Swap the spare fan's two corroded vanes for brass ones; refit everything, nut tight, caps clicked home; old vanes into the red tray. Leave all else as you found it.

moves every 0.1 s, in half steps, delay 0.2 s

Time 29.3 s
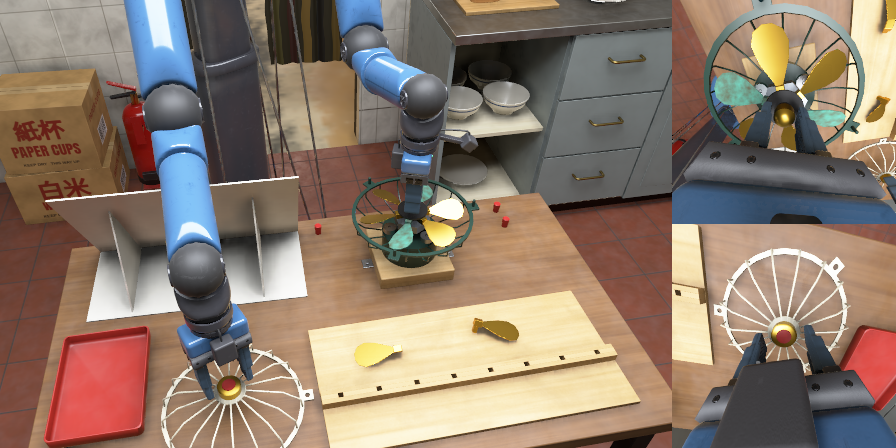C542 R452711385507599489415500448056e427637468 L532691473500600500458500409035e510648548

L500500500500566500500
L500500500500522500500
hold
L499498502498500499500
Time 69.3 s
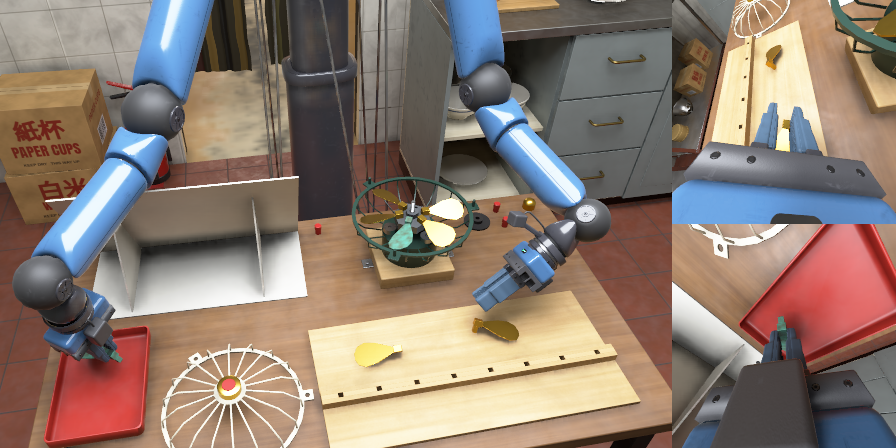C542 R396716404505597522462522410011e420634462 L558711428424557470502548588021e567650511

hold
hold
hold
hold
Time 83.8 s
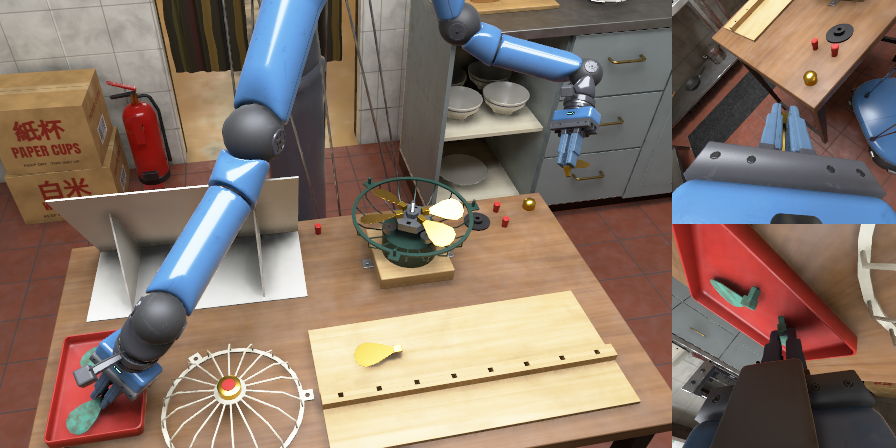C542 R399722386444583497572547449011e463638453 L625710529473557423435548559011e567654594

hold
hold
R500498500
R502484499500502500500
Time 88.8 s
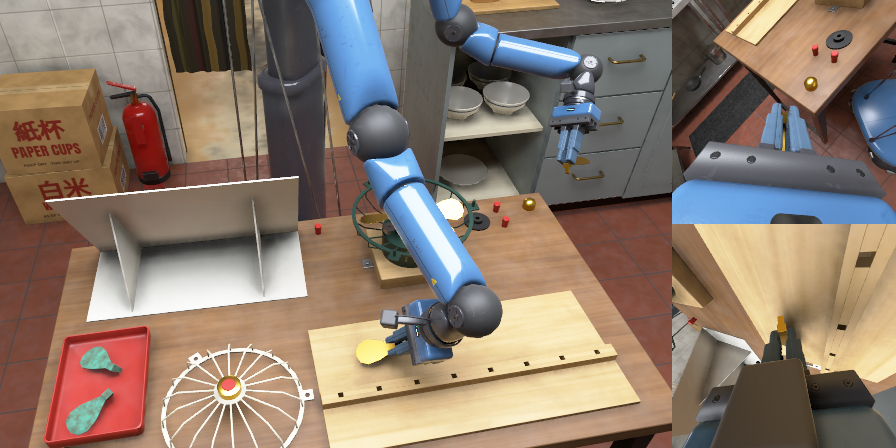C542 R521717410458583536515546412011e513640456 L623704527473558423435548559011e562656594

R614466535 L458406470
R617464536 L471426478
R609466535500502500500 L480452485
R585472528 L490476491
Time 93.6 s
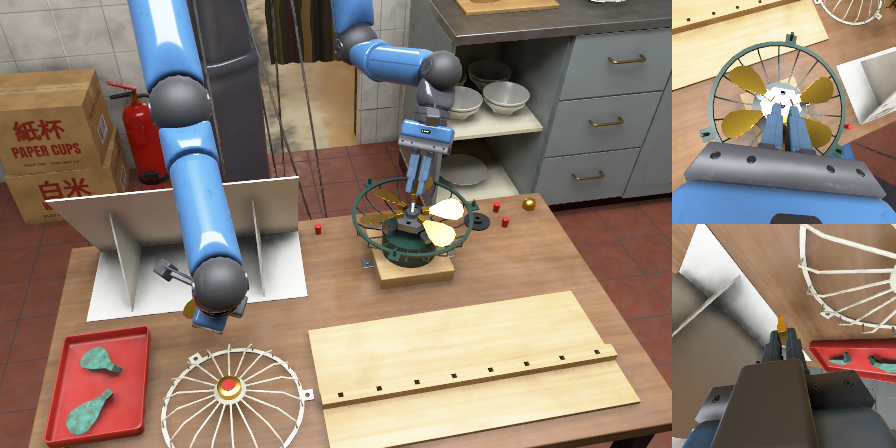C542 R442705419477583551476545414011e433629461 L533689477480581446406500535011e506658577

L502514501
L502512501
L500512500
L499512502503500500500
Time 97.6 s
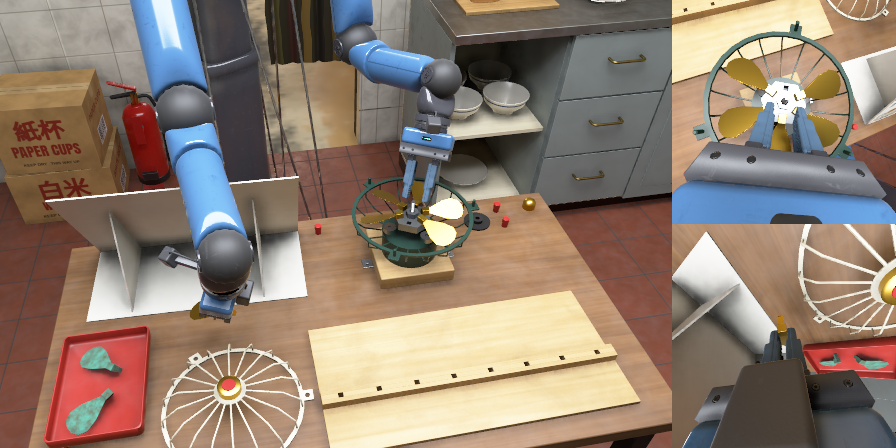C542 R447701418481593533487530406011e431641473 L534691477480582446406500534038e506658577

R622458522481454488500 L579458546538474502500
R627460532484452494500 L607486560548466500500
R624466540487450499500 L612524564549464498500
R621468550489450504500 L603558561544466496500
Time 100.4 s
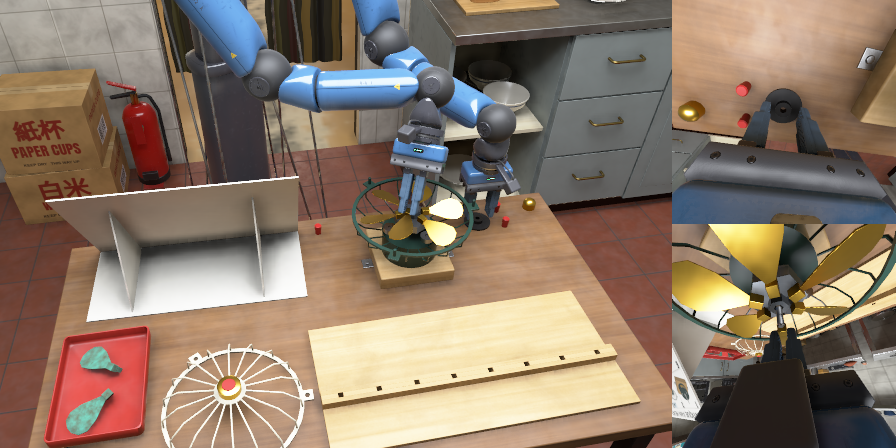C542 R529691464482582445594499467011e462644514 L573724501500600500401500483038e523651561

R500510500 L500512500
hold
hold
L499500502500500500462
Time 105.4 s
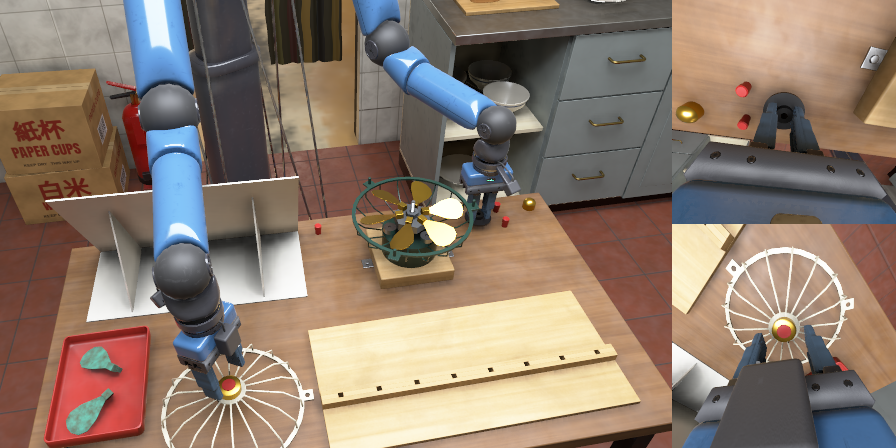C542 R452708386513599495460500408056e426636466 L573724501500600500401500483022e522651561

L498454499
L495422496500502500500
L488398495500506500500
L479388487500508500500
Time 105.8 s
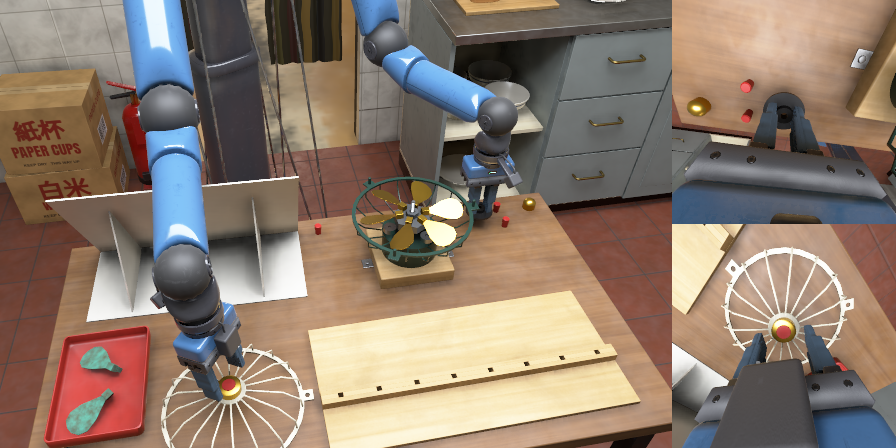C542 R452708386512599495460500408056e426636466 L572713500500600500401500484022e521652562

L470386479500510500500
L457390467495512496500
L445400457491516492500
L430420446487520491500
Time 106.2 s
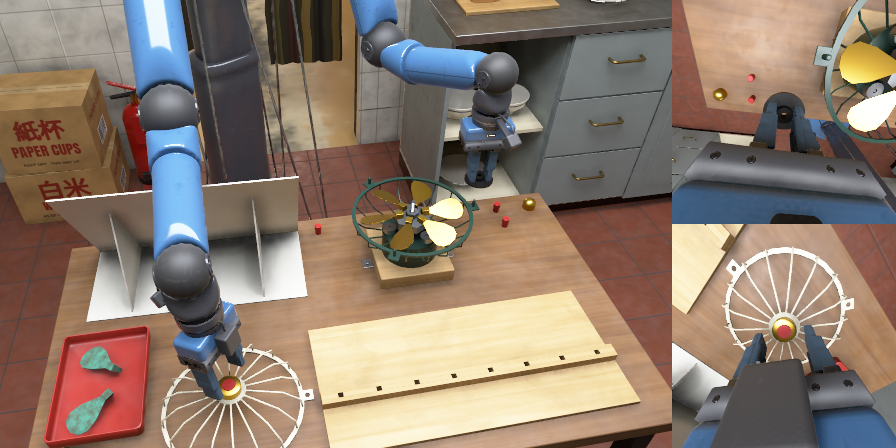C542 R452708386512599495460500408056e426636466 L566689496502600497400502491022e520651560

L418440436485524492500
L406466431490526496500
L403492431500526503500
L413524442513524506500
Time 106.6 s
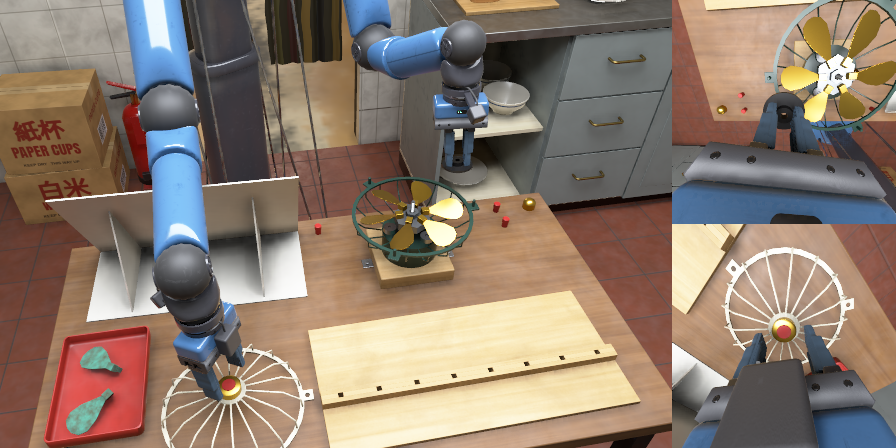C542 R452708386512599495460500408056e426636466 L548675482506599488401507508022e514651555

L428546455522522509500
L456548475516514506500
L484538491507506504500
L499522502
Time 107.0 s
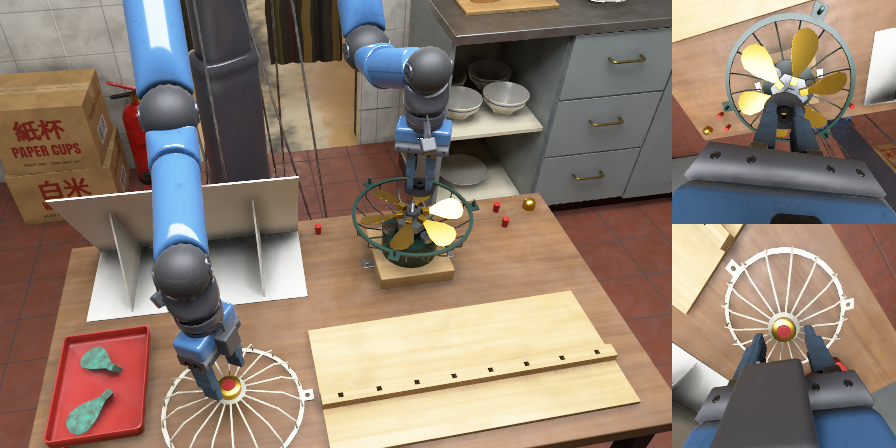C542 R452709386512599495460500408056e426636466 L532683472501600499403501524022e511647547

hold
L500500503
hold
hold
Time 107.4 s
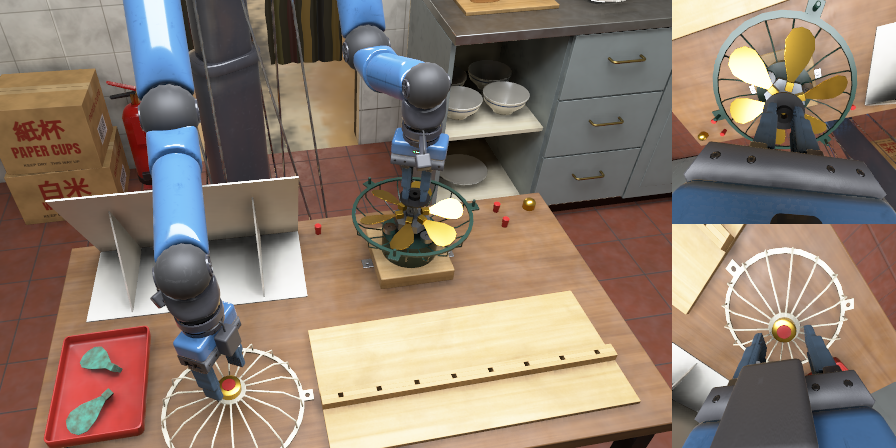C542 R452708386512599495460500408056e426636466 L532686473500600500403500525022e511647547

L497504500500502500500
L497510500
L497514500
L499514502
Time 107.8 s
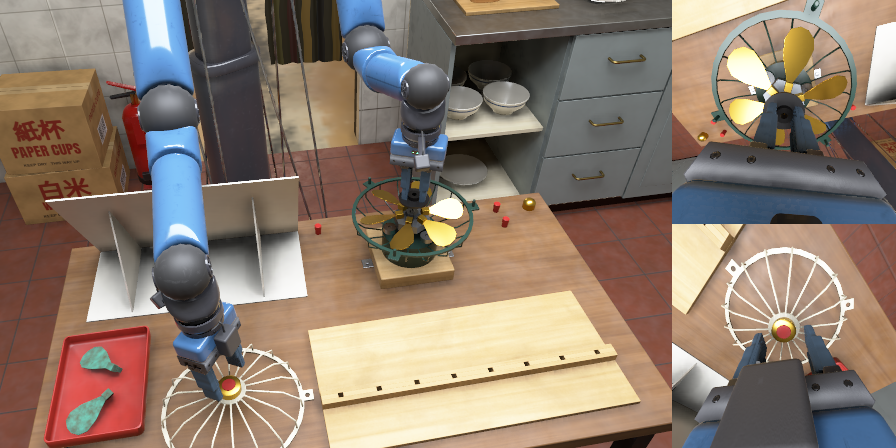C542 R452708386513599495460500408056e426636466 L532687472500600500403500526022e511647547

hold
L500506500
hold
hold
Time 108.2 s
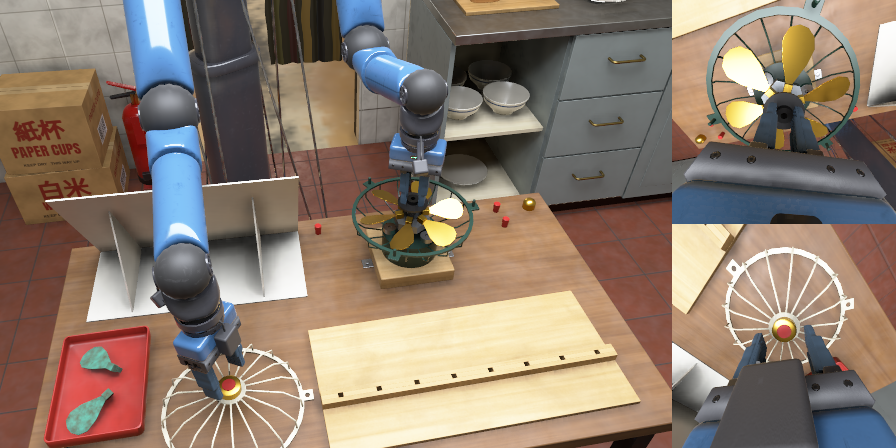C542 R452708386513599495460500408056e426636466 L532689472500600500403500526022e510648547

L500514500
L499528502500500500514
L499522502
hold
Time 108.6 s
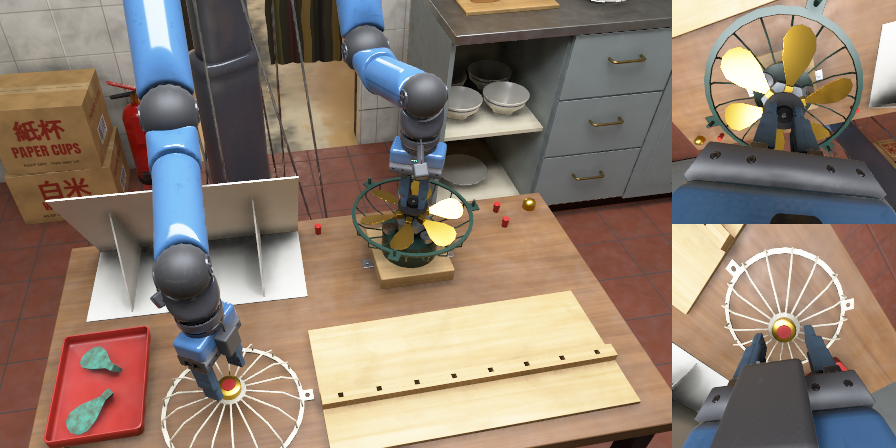C542 R452708386513599495460500408056e426636466 L532693472500600500403500526022e510648548

hold
L500496500500500500504
L500478500
L503454503498500499500
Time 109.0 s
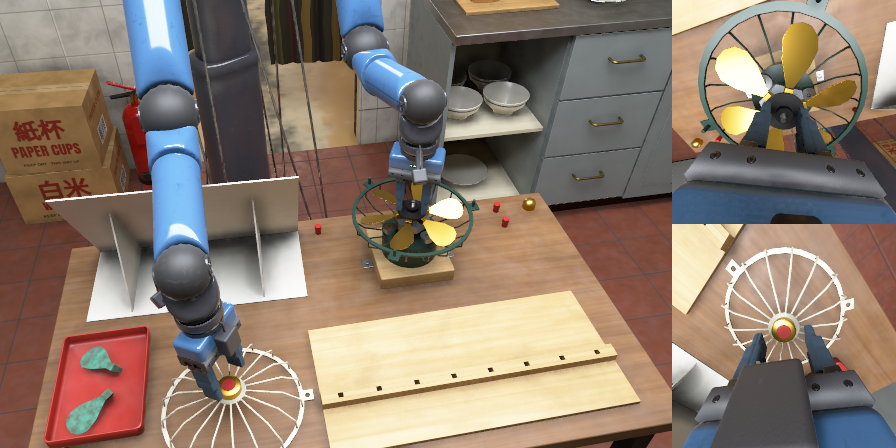C542 R452708386513599495460500408056e426636466 L532693472500600500403500526040e510648548

L516428506490500496500
L535416515484498494500
L567440535486496495500
L598474555491494495500
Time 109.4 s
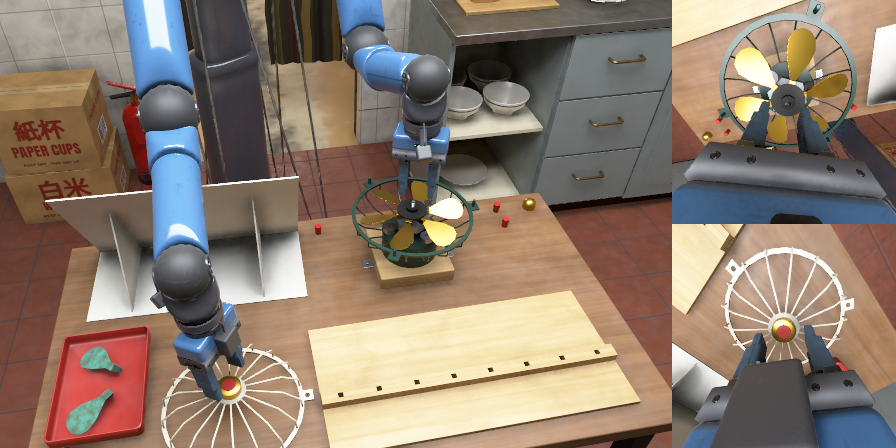C542 R452708386513599495460500408056e426636466 L535679474503600493403504525040e511648549

L612510564501492498500
L612536566513494503500
L608552565516494506500
L605560563513494506500
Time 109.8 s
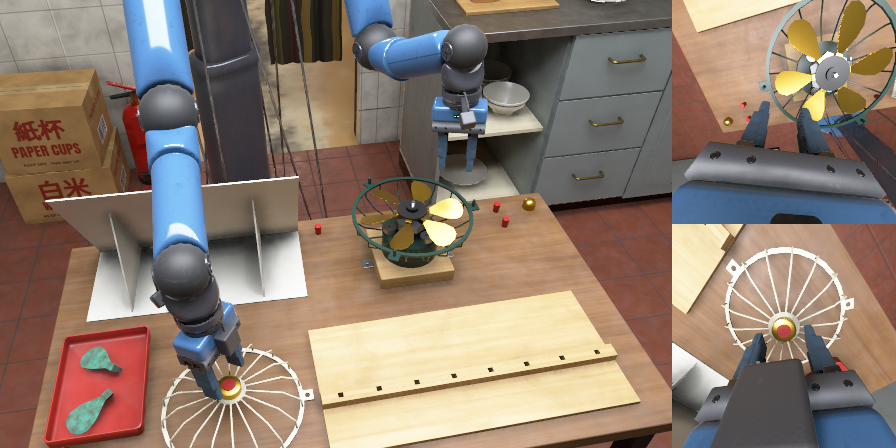C542 R452708386513599495460500408056e426636466 L558679487503600494402505520040e519649555

L602566560507494504500
L599570557503494500500
L594576556501494498500
L593582555
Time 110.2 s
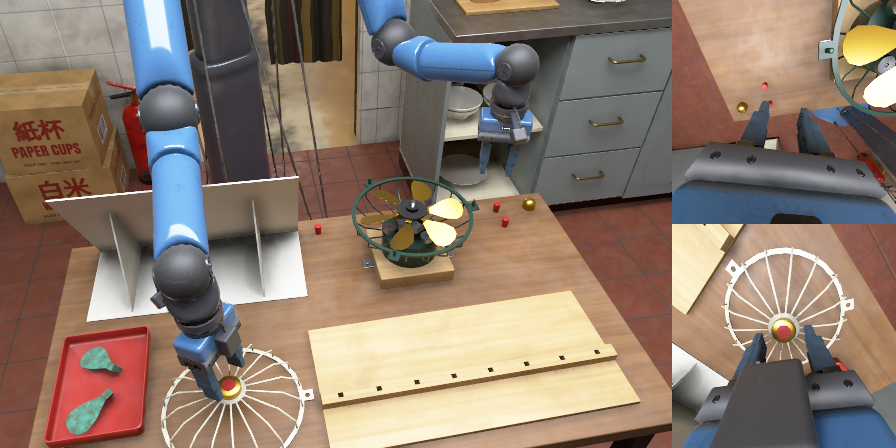C542 R452708386513599495460500408056e426636466 L581694500500600500401500516040e528648558

L588586551498496499500
L578586542498494499500
L554572529
L528552517500498497500
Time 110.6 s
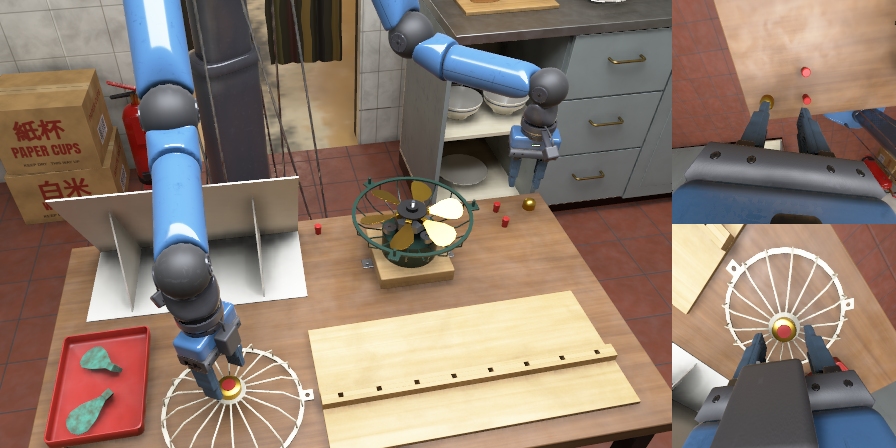C542 R452708386513599495460500408056e426636466 L600713511499600500401499512040e538644560

L510528506
hold
hold
hold
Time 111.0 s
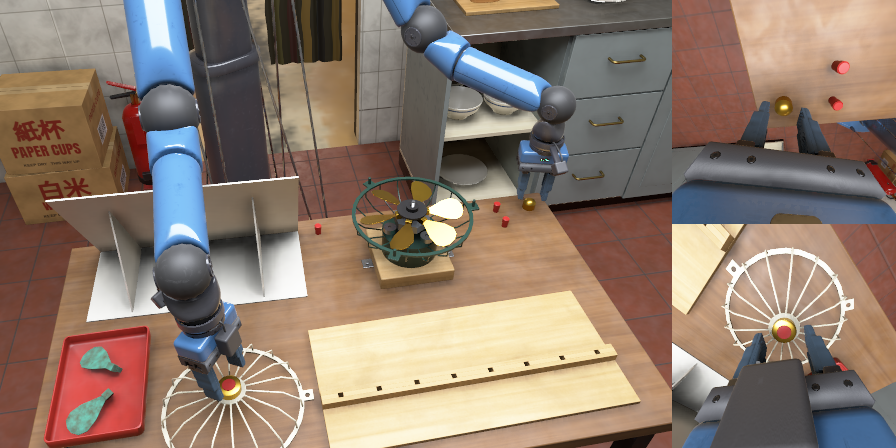C542 R452708386512599495460500408056e426636466 L604720513500600500401500511040e541642559

L500500500
hold
L503500500
hold
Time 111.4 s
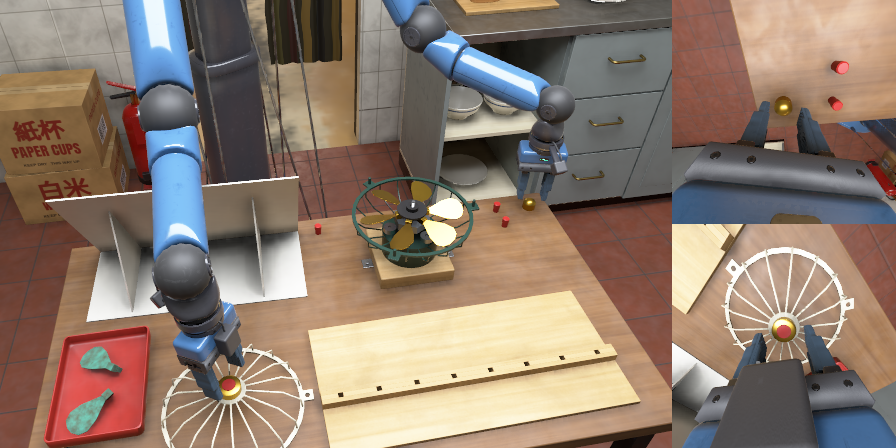C542 R452708386513599495460500408056e426636466 L604720513500600500401500511040e541642559

hold
L500500500
hold
hold
L497514503
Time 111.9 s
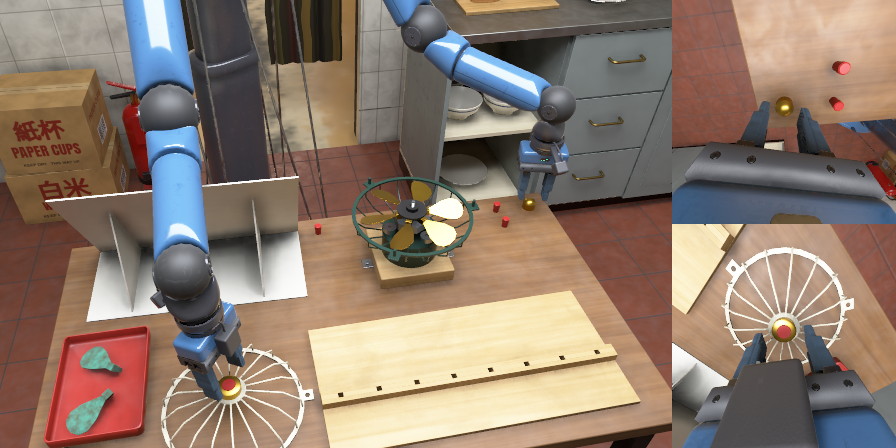C542 R452708386513599495460500408056e426636466 L604720513500600500401500511040e542642559

L496528505502498501500
L497532503
L500528500500500500460
L500516500
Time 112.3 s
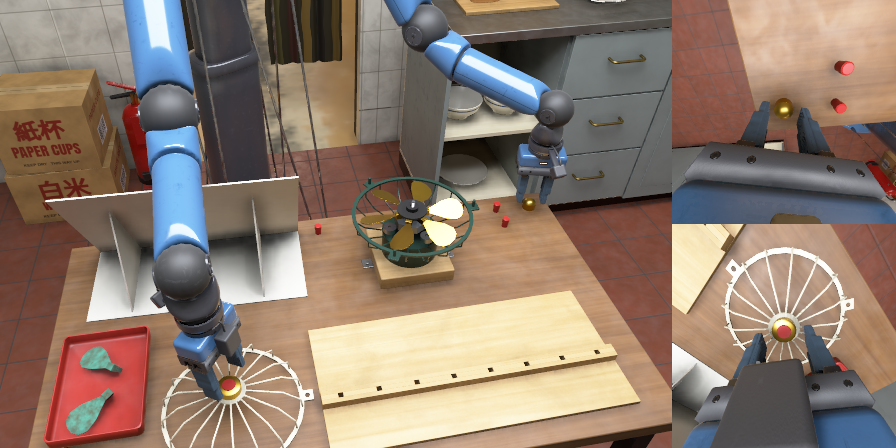C542 R452708386513599495460500408056e426636466 L604724514500600501401500510040e543640558

L500504500
hold
hold
hold
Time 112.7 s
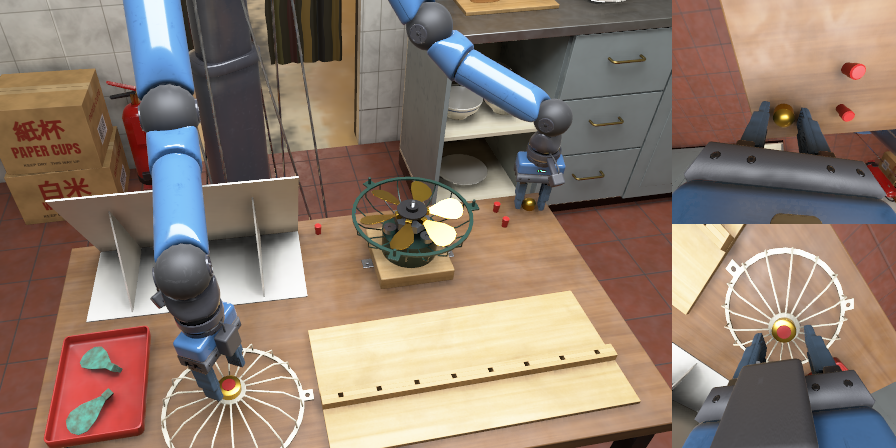C542 R452708386512599495460500408056e426636466 L604727514500600501401500511033e544639557

L500496500
L500478500
L494458498
L477434487500498500500
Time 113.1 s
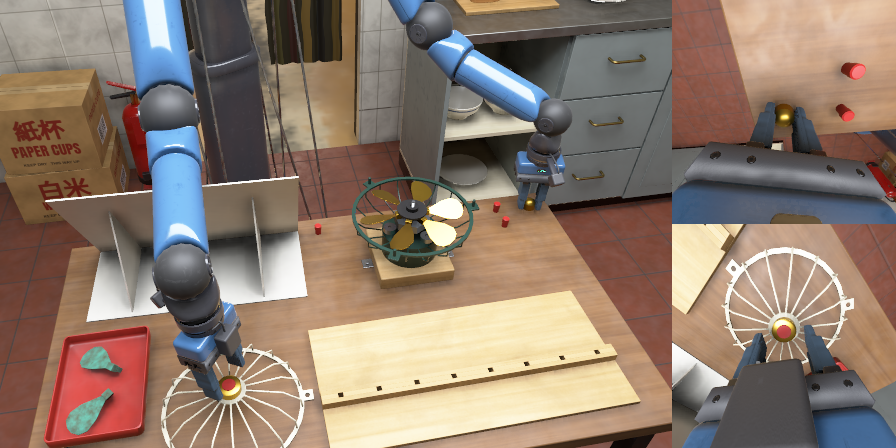C542 R452708386512599495460500408056e426636466 L604727513500600501401500511027e543640558

L456414475500496500500
L434412463500494500500
L416418453502494501500
L406428447502494501500
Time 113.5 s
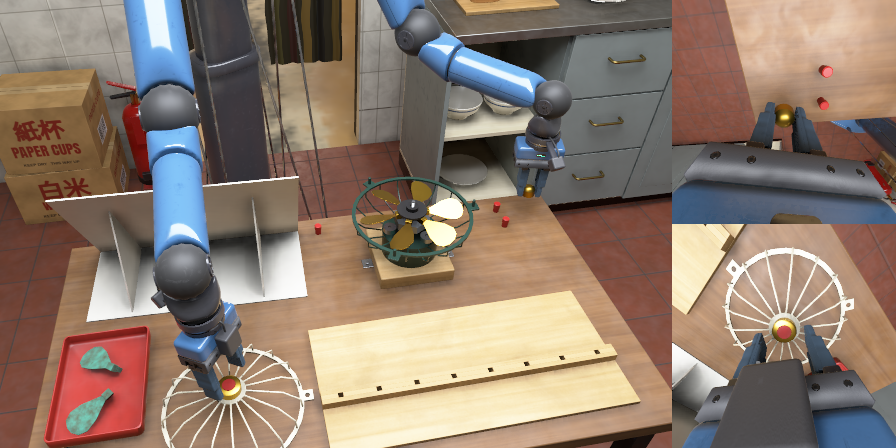C542 R452708386512599495460500408056e426636466 L597711509501600500400501508027e534646560

L403434444500494503500
L400442441500494503500
L398446440500494500500
L396452440500494500500
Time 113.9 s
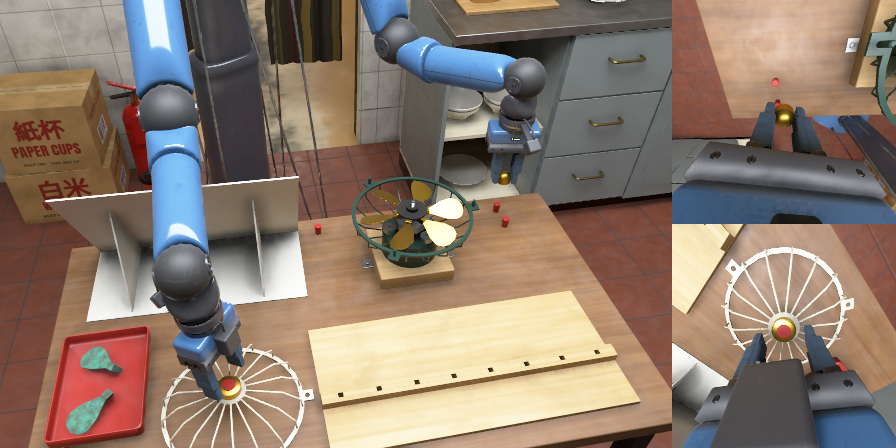C542 R452708386512599495460500408056e426636466 L577695498500600500400500504027e525649558

L391456439500494503500
L391462436499494502500
L391470436496494499500
L400484441499494502500
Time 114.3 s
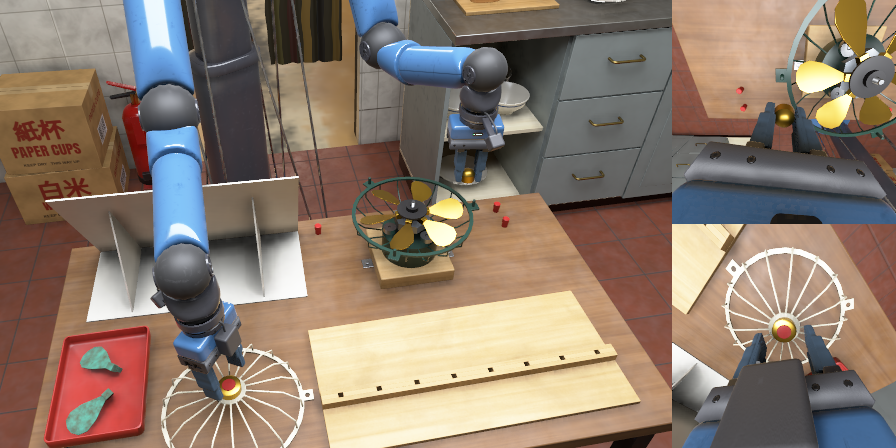C542 R452708386512599495460500408056e426636466 L554685485500600500400500499027e517648552

L413498450503494503500
L446516471
L478528489500498500500
L494520498
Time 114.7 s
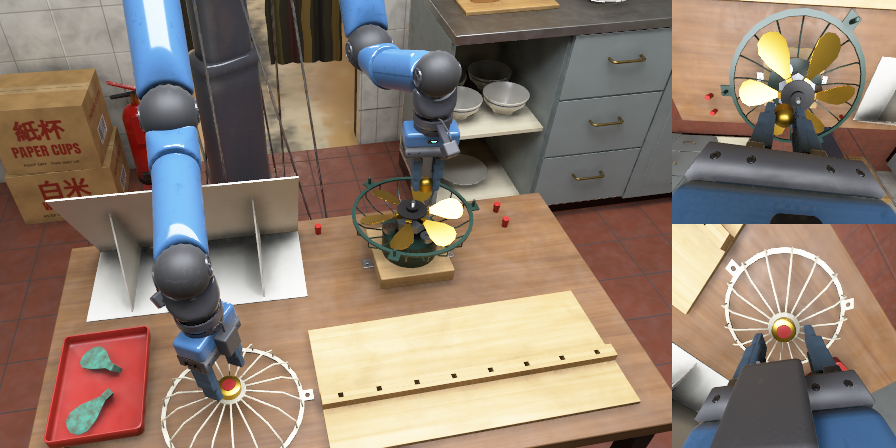C542 R452708386513599495460500408056e426636466 L533683473500600500400500495027e511647546

L500504500
hold
hold
hold
